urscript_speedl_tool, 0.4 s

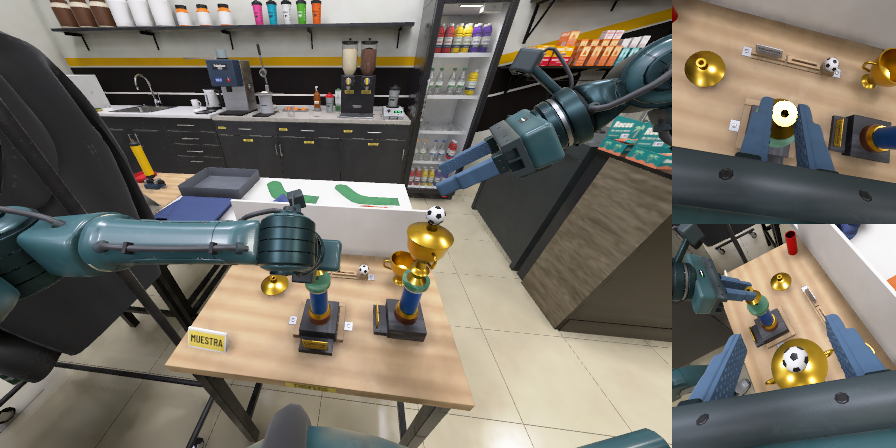R 177 142 335, -70 64 30, 39 0 92, 74. L -41 322 333, 7 75 65, 99 0 -11, 20. Base. Camera 559, 0 57 82, 100 0 0

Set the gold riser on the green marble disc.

speedl(in_tool([0.000, 0.000, 0.000, 0.00, 0.00, 0.00]), a=5) # right
rq_move(84) # right
speedl(in_tool([-0.049, 0.001, 0.056, -0.01, 0.00, 0.02]), a=5) # left
rq_move(171) # left
set_base([0.000, 0.000, 0.000])
